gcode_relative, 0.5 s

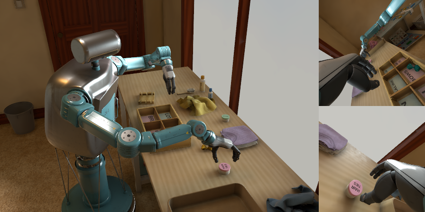R 756 -175 90, 17 3 -99, 97 17 17, 62, tips 15 9 125, 21 85 125, 4 85 125. L 451 181 232, 8 -15 -99, -49 85 -17, 18, tips 15 -31 124, 24 -63 125, 6 -64 126. Base. Camera 691 -1199 915, -19 85 -48, 98 19 -3

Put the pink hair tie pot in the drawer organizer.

T1 G91 G1 X3.2 Y17.1 Z-36.2 A0.0 B0.0 C0.0 S62.1
T2 G91 G1 X0.0 Y0.0 Z0.0 A0.0 B0.0 C0.0 S17.7
